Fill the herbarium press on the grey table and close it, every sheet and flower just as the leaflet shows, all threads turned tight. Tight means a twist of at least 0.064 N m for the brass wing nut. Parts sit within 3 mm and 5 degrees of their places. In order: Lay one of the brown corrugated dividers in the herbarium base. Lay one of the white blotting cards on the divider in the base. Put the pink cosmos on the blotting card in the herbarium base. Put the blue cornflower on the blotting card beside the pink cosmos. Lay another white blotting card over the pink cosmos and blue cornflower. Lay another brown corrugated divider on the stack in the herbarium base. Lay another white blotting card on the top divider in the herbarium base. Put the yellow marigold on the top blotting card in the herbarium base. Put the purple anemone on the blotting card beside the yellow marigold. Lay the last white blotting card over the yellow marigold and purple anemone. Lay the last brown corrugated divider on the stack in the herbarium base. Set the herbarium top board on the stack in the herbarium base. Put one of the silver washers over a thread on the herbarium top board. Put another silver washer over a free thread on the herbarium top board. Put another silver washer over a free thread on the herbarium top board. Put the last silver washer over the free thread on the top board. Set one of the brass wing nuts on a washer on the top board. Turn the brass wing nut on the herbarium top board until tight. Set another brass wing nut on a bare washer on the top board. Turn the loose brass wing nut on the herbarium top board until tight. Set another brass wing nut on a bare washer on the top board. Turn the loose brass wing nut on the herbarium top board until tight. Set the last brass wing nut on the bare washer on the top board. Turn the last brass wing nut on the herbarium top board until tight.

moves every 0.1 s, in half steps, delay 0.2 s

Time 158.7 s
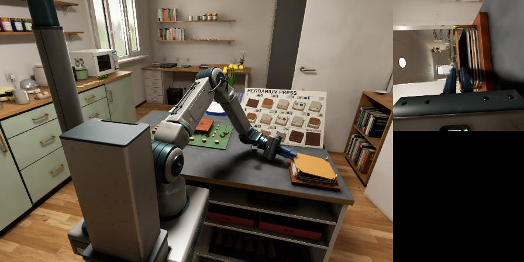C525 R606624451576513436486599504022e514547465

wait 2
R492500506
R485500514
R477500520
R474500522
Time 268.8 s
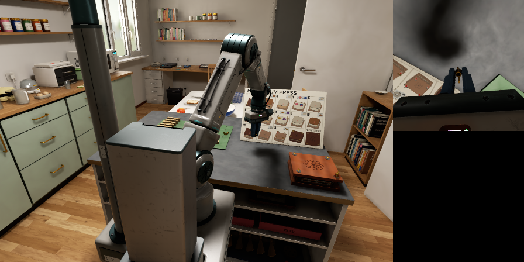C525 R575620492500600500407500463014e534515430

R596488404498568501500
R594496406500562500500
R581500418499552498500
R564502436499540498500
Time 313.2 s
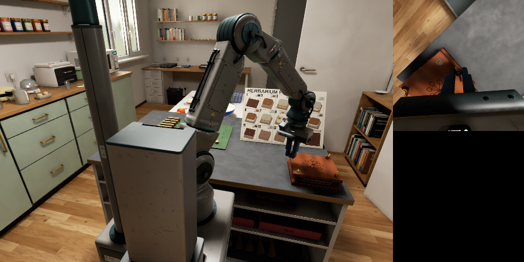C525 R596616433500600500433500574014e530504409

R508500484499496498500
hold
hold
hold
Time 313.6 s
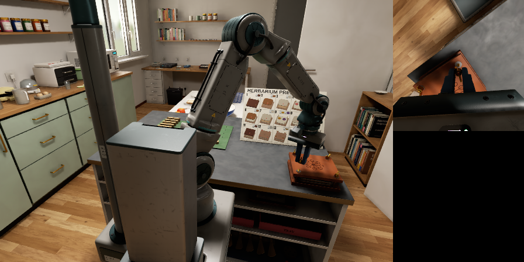C525 R599616427500600500429500571014e531505407

hold
R500512500
R500522500
R502530499
R503530500
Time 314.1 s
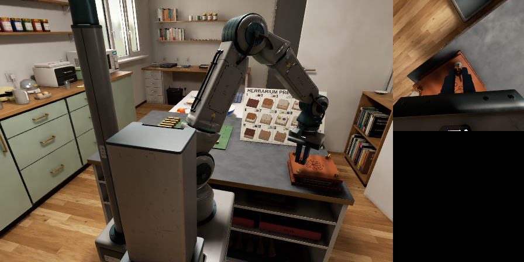C525 R599618427500600500429500571014e532505408

R502526499
R500520500
R499514498
R500510500
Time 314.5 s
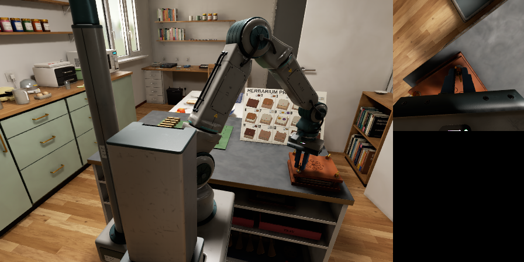C525 R600623427500600500429500571014e535507409

R500506500
hold
hold
R500500500500500500529
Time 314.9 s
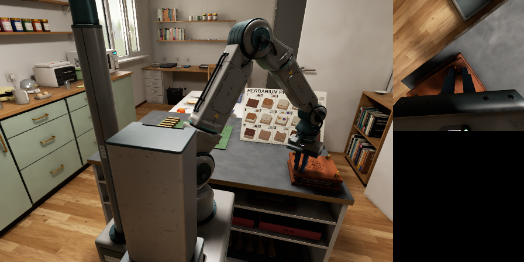C525 R599625427500600500429500571014e536507410

hold
hold
hold
hold
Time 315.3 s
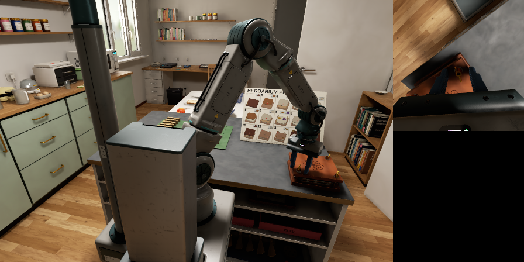C525 R599625427500600500429500571043e536507410

hold
R514494499
R527488499
R534492502
R532496503
R532500493
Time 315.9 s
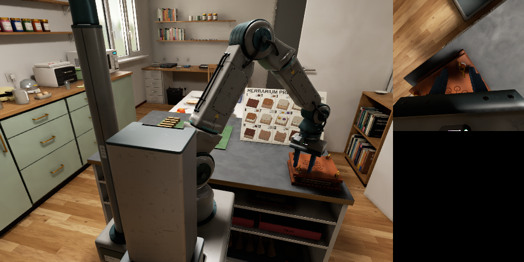C525 R604623427500600500429500571043e538508410

R530500480
R517500467
R501500464500500500500
R482500466
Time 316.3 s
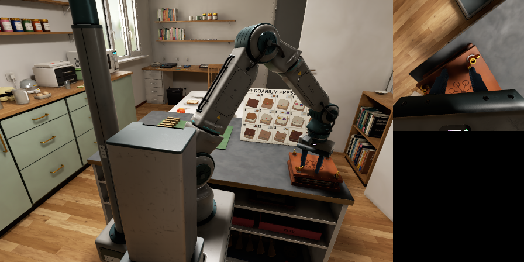C525 R609623424500600500429500571043e541510409

R471500469
R466500475
R465500487
R468500507
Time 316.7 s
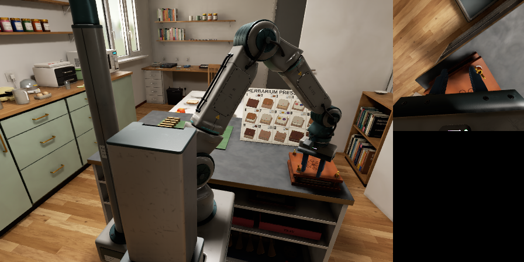C525 R605623418500600500430500571043e538508406

R470500523
R483500533
R498500534
R517500535
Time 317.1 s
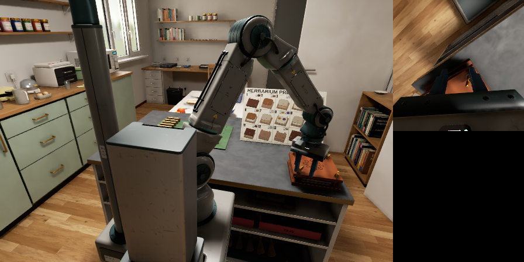C525 R599623421500600500430500571043e535506406

R530500533
R534500525
R534502512
R532502493
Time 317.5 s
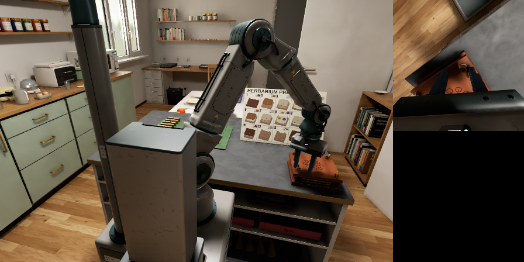C525 R604623427500600500429500571043e538509410

R530500477
R519500468
R502500466
R482500466
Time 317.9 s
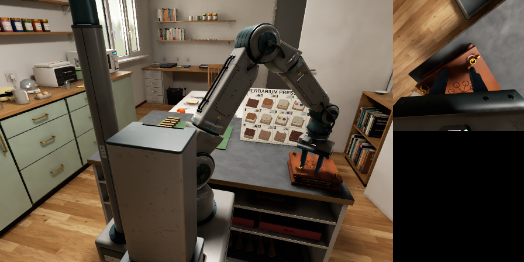C525 R609624424500600500429500571043e542510409

R470500467
R466500475
R466500488
R468500507
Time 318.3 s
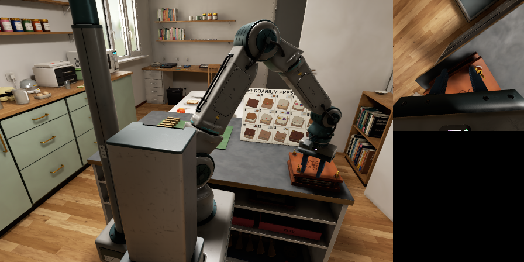C525 R605624418500600500430500571043e539508406

R469500521
R481500532
R498500534
R518500537
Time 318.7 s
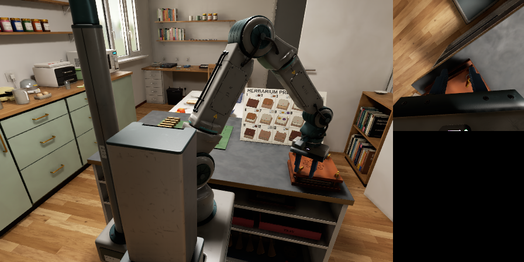C525 R599624421500600500430500571043e535506406

R530500533
R534500525
R534500512
R532500493
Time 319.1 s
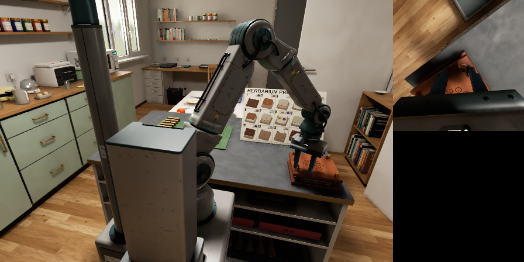C525 R604624427500600500429500571043e538509410

R530500477
R517500467
R502500466
R482500466
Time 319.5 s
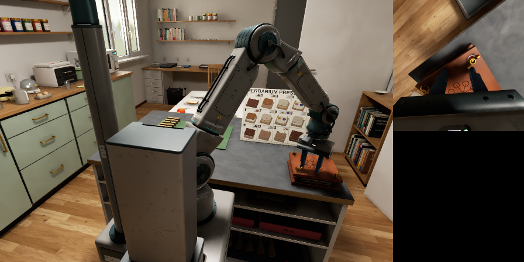C525 R609624424500600500429500571043e542510409

R470500467
R466500475
R466500488
R468500507
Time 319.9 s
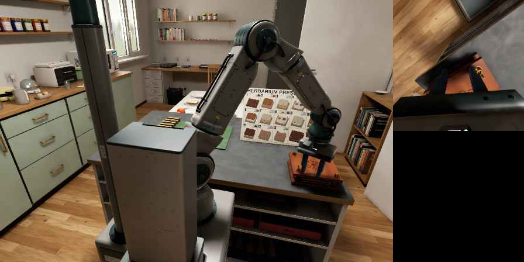C525 R605624418500600500430500571043e539508406

R470500523
R484500532
R498500534
R517500535
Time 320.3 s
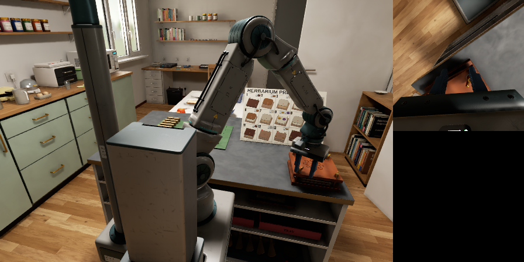C525 R599624421500600500430500571043e535506406

R527500532
R534500525
R535502513
R534502492e520514510
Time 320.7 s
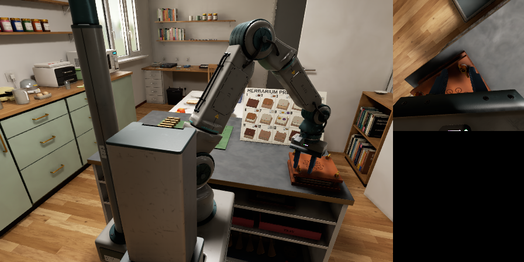C525 R604624427500600500429500571043e538509410

R530500477
R516500468
R501500464
R483500465
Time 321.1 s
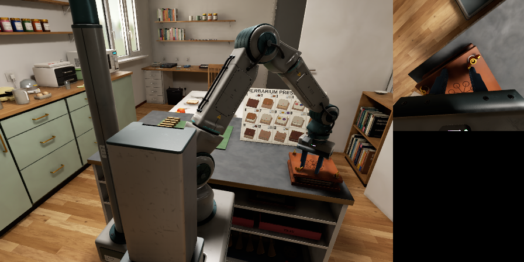C525 R609624424500600500429500571043e542511410

R471500469
R466500475
R466498488
R466500508
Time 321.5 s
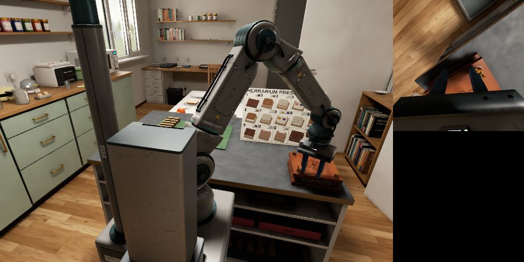C525 R605624418500600500430500571043e539508407

R470500523
R483500531
R500500533
R519500535
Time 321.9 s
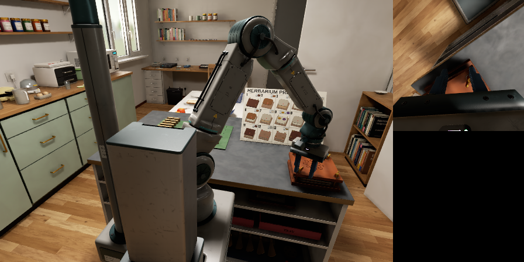C525 R599624421500600500430500571043e535506407

R527502532
R509504521
R484506509
R476504501
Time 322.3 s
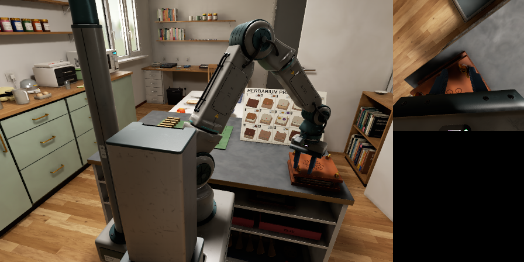C525 R603625427500600500429500571043e538508411

hold
hold
hold
R500500500500500500475
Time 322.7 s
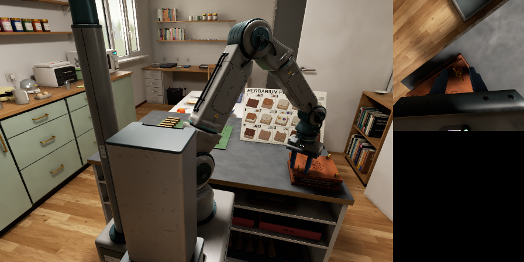C525 R599625427500600500429500571043e536508410

R501500502500502500500
R501500502500516500500
R500500500498530501500
R500500500498534501500
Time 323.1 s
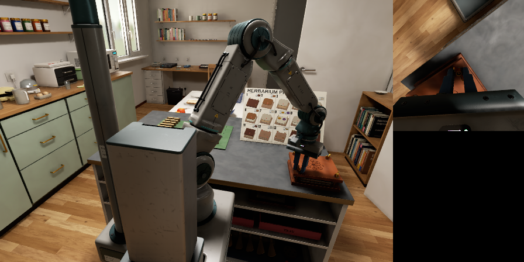C525 R600625427500600500432500574018e536508411

R503500500500532500500
R501500502502526499500
R503500500500522500500
R502500499500518500500
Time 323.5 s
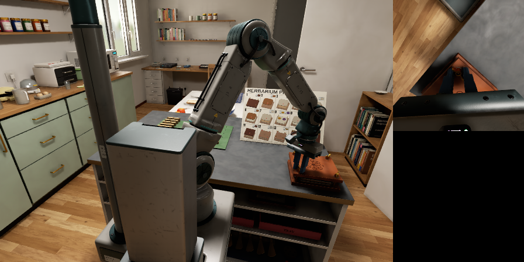C525 R599625427500600500448500586018e536508412

R502500499500516500500
R502500499500514500500
R500500500500512500500
R500500500500508500500
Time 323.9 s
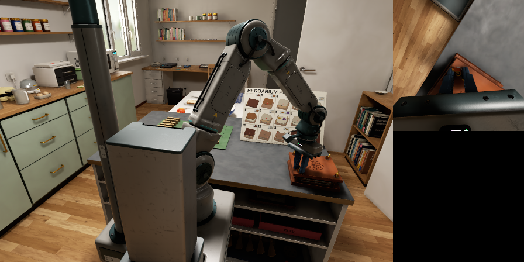C525 R599625427499600500460500592018e535508413

hold
hold
R502500499499506498500
R502500499499510498500
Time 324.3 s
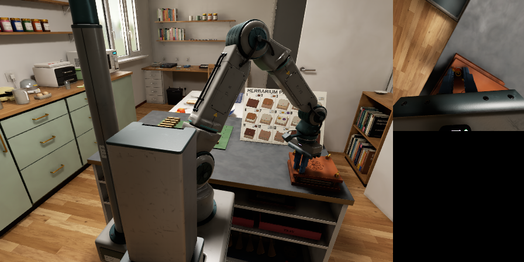C525 R599625427499600500463500593019e535508414

R502500499500508500500
hold
hold
R503500500500502500509
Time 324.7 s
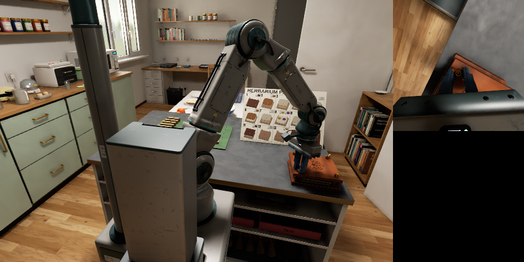C525 R599625427499600500467500594019e535508414

hold
hold
R497500500
hold
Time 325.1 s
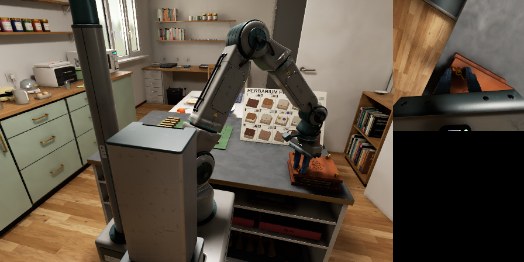C525 R600625427500600500467500595028e535508414

hold
hold
R500476500
R493450498
R467422487
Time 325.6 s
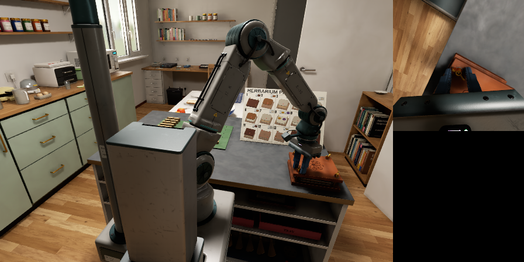C525 R600625427499600500468500595028e534508413

R441412475
R433418471
R442436476
R466464488
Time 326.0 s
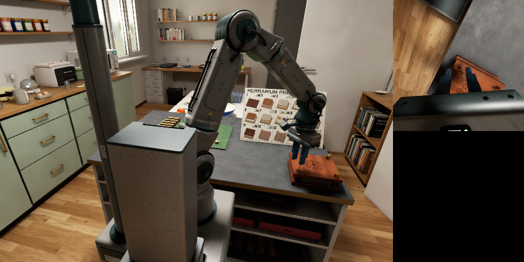C525 R592609424500600500468500595028e520500403

hold
hold
R503500500500500500500
R500500500
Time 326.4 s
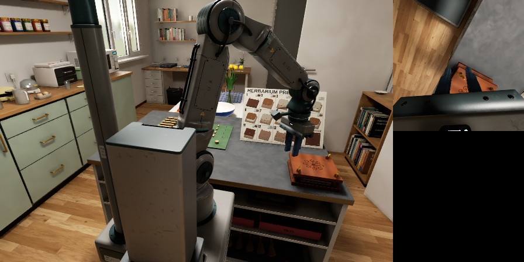C525 R586603422500600500468500595028e515498399

hold
hold
R500500500
hold
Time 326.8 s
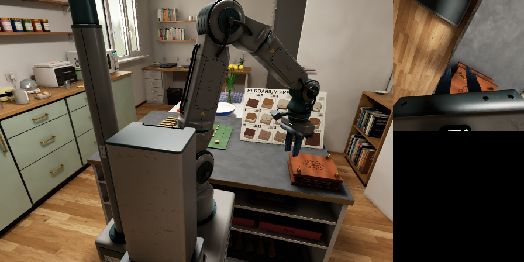C525 R586603422500600500468500595028e515498399

hold
hold
hold
hold
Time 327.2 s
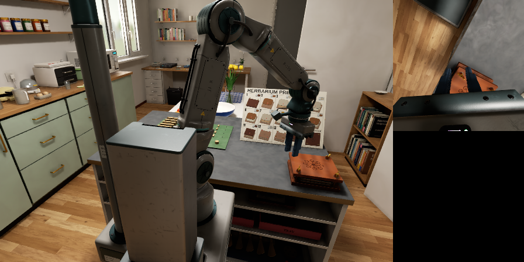C525 R586603422500600500468500595028e515498399

hold
hold
hold
hold
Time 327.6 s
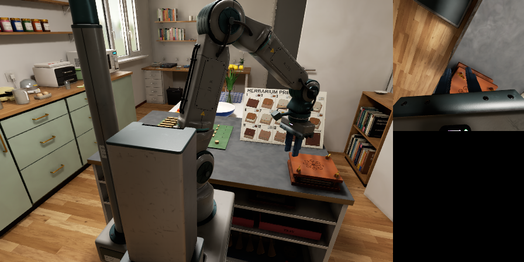C525 R586603422500600500468500595028e515498399

done
